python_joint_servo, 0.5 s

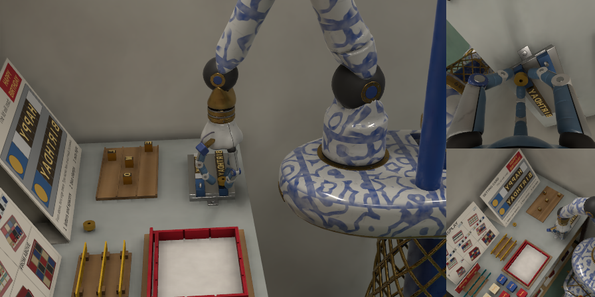R joints -17 17 -20 140 13 25 48, 353 -7 50, 0 0 -100, 47 -88 0, 30, tips 0 -22 146, 20 12 147, -20 12 146. Torso joints 528. Base. Camera 455 1406 851, -6 -89 -46, -100 8 -2
arm.servo_j([-0.294, 0.298, -0.343, 2.439, 0.233, 0.434, 0.833])
arm.gripper.move(0.030)
arm.move_thumb(0.000, -0.022, 0.146)
arm.move_index(0.020, 0.012, 0.147)
arm.move_middle(-0.020, 0.012, 0.146)
torso.move(0.528)
base.move(0.000, 0.000, 0.000)

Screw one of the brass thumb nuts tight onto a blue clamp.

arm.servo_j([-0.057, 0.284, -0.091, 2.441, 0.053, 0.418, -0.034])
arm.gripper.move(0.031)
arm.move_thumb(0.000, -0.023, 0.147)
arm.move_middle(-0.021, 0.012, 0.146)
